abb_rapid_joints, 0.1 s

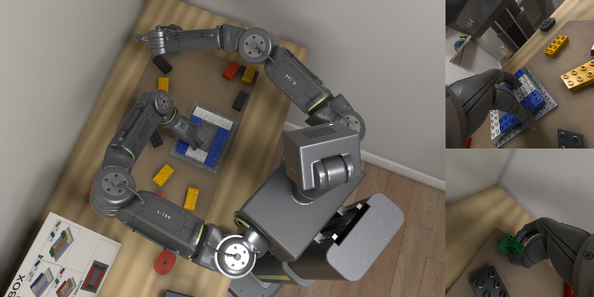R joints 95 9 -127 52 82 -79 117, 662 -189 38, 0 0 -100, 34 -94 0, 27, tips 13 18 105, 21 58 105, 5 58 105, -8 36 47, -18 35 43. L joints 98 21 -114 94 135 -74 -105, 395 31 64, 0 0 -100, 95 32 0, 72, tips 12 5 104, 20 -79 106, 5 -81 105, -8 -34 56, -18 -32 50. Torso joints 656. Base. Camera 137 322 1346, 12 -27 -96, -73 -67 10
T_ROB_R: MoveAbsJ [95.0,9.1,-127.2,52.0,81.9,-79.3,116.9], vmax, fine, tool0;
T_ROB_R: g_MoveTo 26.8;
T_ROB_R: Set_thumb [13.3,18.3,104.7];
T_ROB_R: Set_index [20.6,57.8,105.0];
T_ROB_R: Set_middle [5.2,57.7,105.4];
T_ROB_R: Set_ring [-8.5,36.2,47.3];
T_ROB_R: Set_little [-18.3,34.7,43.1];
T_ROB_L: MoveAbsJ [98.0,21.1,-114.0,93.5,135.1,-74.1,-104.7], vmax, fine, tool0;
T_ROB_L: g_MoveTo 71.8;
T_ROB_L: Set_thumb [12.4,4.8,104.2];
T_ROB_L: Set_index [19.7,-78.5,105.6];
T_ROB_L: Set_middle [5.4,-80.7,105.4];
T_ROB_L: Set_ring [-8.5,-33.6,55.8];
T_ROB_L: Set_little [-18.2,-32.3,49.9];
Set_torso [655.6];
Set_base [0.0,0.0,0.0];

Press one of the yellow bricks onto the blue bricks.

T_ROB_R: MoveAbsJ [99.0,11.6,-126.7,58.1,81.3,-79.6,115.7], vmax, fine, tool0;
T_ROB_R: g_MoveTo 11.8;
T_ROB_R: Set_thumb [14.6,34.0,101.3];
T_ROB_R: Set_index [18.9,50.3,104.1];
T_ROB_R: Set_middle [5.3,50.2,103.0];
T_ROB_R: Set_ring [-8.6,36.0,46.9];
T_ROB_R: Set_little [-18.0,34.8,43.2];
T_ROB_L: MoveAbsJ [101.4,28.6,-118.0,100.5,133.6,-77.2,-112.6], vmax, fine, tool0;
T_ROB_L: g_MoveTo 58.7;
T_ROB_L: Set_thumb [12.4,-2.7,104.9];
T_ROB_L: Set_index [19.7,-74.5,105.6];
T_ROB_L: Set_middle [5.4,-74.7,105.4];
T_ROB_L: Set_ring [-8.5,-33.6,56.0];
T_ROB_L: Set_little [-18.8,-32.4,50.6];
Set_torso [657.6];
Set_base [0.0,-0.1,0.0];
